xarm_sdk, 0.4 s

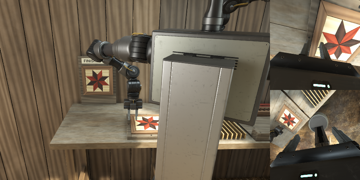R 318 13 452, 0 0 -100, 0 -100 0, 110. L 278 411 67, 0 0 -100, 52 -86 0, 32. Base. Camera -673 -91 654, 83 43 -35, 46 -89 2
right.set_servo_cartesian([317.6, 12.5, 452.4, 180.0, 0.1, 0.0])
right.set_gripper_position(850)
left.set_servo_cartesian([277.7, 411.1, 67.4, -179.8, -0.2, 31.0])
left.set_gripper_position(250)
base.move(0.0, 0.0, 0.0)

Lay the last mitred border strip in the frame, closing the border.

right.set_servo_cartesian([316.8, 12.5, 452.7, 180.0, 0.0, 0.0])
left.set_servo_cartesian([244.6, 470.0, 136.5, -179.9, -0.2, 31.0])
left.set_gripper_position(712)
